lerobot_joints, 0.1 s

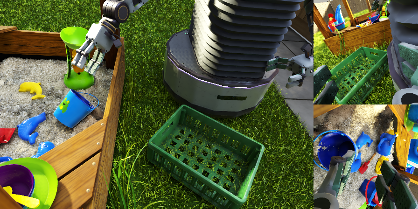R joints -26 0 37 94 23 -24 90, 338 -624 341, 62 -44 -65, 44 -49 75, 49. L joints -22 13 -3 81 98 -70 58, 321 118 339, 23 -94 -24, -97 -23 -6, 112. Torso joints 86. Camera 976 -419 765, -72 8 -69, 3 100 8
{"right_j1.pos": -26.1, "right_j2.pos": 0.4, "right_j3.pos": 37.3, "right_j4.pos": 94.1, "right_j5.pos": 23.2, "right_j6.pos": -24.2, "right_j7.pos": 89.7, "right_grip.pos": 44, "left_j1.pos": -22.1, "left_j2.pos": 12.6, "left_j3.pos": -2.6, "left_j4.pos": 81.3, "left_j5.pos": 97.8, "left_j6.pos": -70.5, "left_j7.pos": 58.0, "left_grip.pos": 100, "t1.pos": 85.8}

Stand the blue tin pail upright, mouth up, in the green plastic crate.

{"right_j1.pos": -26.2, "right_j2.pos": 0.3, "right_j3.pos": 37.5, "right_j4.pos": 94.7, "right_j5.pos": 23.3, "right_j6.pos": -24.7, "right_j7.pos": 89.5, "right_grip.pos": 44, "left_j1.pos": -22.5, "left_j2.pos": 12.7, "left_j3.pos": -2.6, "left_j4.pos": 82.2, "left_j5.pos": 97.7, "left_j6.pos": -70.3, "left_j7.pos": 58.5, "left_grip.pos": 100, "t1.pos": 61.5}
